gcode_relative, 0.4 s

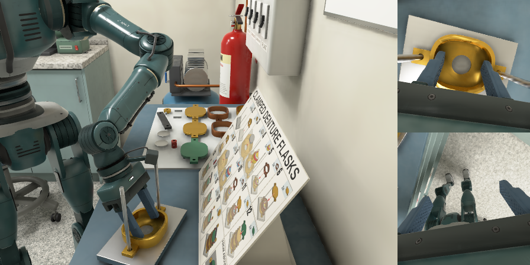R 378 -176 1225, 0 0 -100, 0 -100 0, 110. L 559 104 879, 39 20 -90, 50 -86 3, 60. Base. Camera 1038 -150 1347, -69 58 -43, 65 76 0

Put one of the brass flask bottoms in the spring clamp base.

T2 G91 G1 X-1.9 Y-0.2 Z10.2 A0.0 B0.0 C0.0 S59.8
